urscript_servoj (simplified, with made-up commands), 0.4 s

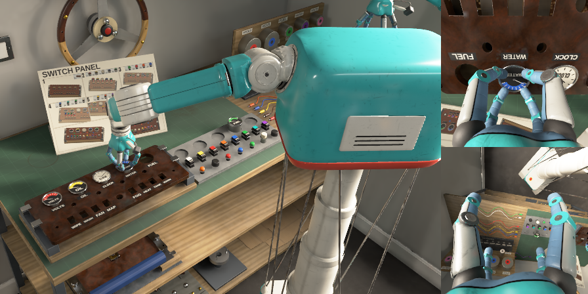R joints 79 47 -46 111 99 -113 -8, 387 -160 474, 0 0 -100, 0 100 0, 126, tips 0 -73 123, 72 0 123, 0 72 123, -72 0 123. L joints -19 76 -14 83 81 -57 -20, 215 654 91, -1 -1 -100, -99 16 0, 36, tips 0 25 123, 24 0 123, 0 -24 123, -25 0 123. Torso joints 680. Base. Camera -996 509 1111, 78 -11 -62, -9 -99 6
right: servoj([1.3869, 0.8173, -0.7998, 1.9442, 1.7288, -1.9637, -0.1426])
right: rq_move(0)
right: set_thumb([0.000, -0.073, 0.123])
right: set_index([0.072, 0.000, 0.123])
right: set_middle([0.000, 0.072, 0.123])
right: set_ring([-0.072, 0.000, 0.123])
left: servoj([-0.3284, 1.3333, -0.2522, 1.4461, 1.4055, -0.9928, -0.3489])
left: rq_move(182)
left: set_thumb([0.000, 0.025, 0.123])
left: set_index([0.024, 0.000, 0.123])
left: set_middle([0.000, -0.024, 0.123])
left: set_ring([-0.025, 0.000, 0.123])
set_torso([0.680])
set_base([0.000, 0.000, 0.0000])

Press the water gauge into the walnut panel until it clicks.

right: servoj([1.3930, 0.8066, -0.8055, 1.9320, 1.7252, -1.9653, -0.1431])
left: servoj([-0.2801, 1.2871, -0.2843, 1.3839, 1.3858, -0.9930, -0.3804])
left: rq_move(181)
left: set_middle([0.000, -0.025, 0.123])
set_base([0.000, 0.000, 0.0005])
